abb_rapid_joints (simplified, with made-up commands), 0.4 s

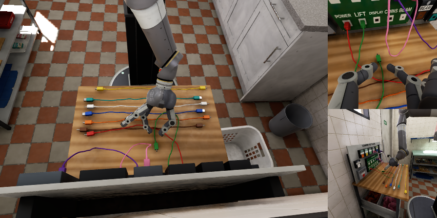R joints 19 72 21 121 40 -69 89, 592 -32 865, 65 -21 -73, -32 -95 -1, 24, tips 0 -25 176, 30 124 157, 0 22 178, -30 122 159. Torso joints 966. Camera 862 -120 1565, -45 17 -88, 16 98 11
MoveAbsJ [19.2,71.8,20.6,120.9,39.7,-68.9,88.8], v10, fine, tool0;
g_MoveTo 24.1;
Set_thumb [0.0,-25.2,176.2];
Set_index [30.3,124.4,157.2];
Set_middle [0.0,22.2,178.2];
Set_ring [-30.3,121.9,159.5];
Set_torso [966.0];

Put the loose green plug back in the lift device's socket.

MoveAbsJ [18.4,74.9,20.0,114.0,37.7,-64.2,86.4], v150, fine, tool0;
g_MoveTo 24.4;
Set_thumb [0.0,-25.1,176.3];
Set_index [30.3,125.0,156.8];
Set_middle [0.0,22.6,178.3];
Set_ring [-30.3,125.9,155.5];
